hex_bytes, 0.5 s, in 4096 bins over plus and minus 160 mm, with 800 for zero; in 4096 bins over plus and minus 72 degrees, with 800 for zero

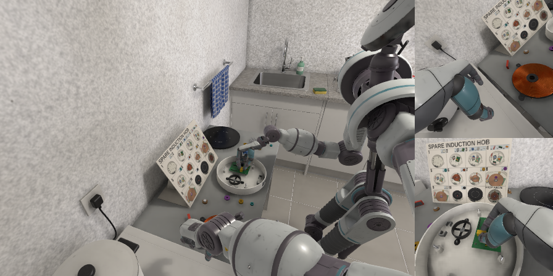R 166 873 985, -24 83 -50, -88 3 48, 0, tips 22 45 153, 25 72 155, 9 56 78. L -67 747 433, -1 100 0, 77 1 -63, 50, tips 21 -10 153, 21 -106 155, 8 -54 93. Base. Camera 1702, -2 56 83, 100 4 0

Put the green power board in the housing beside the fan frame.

7D68018417FB80280DFFF80080080080080080080080080080080080080080080095C800800800800800800800800800800800800
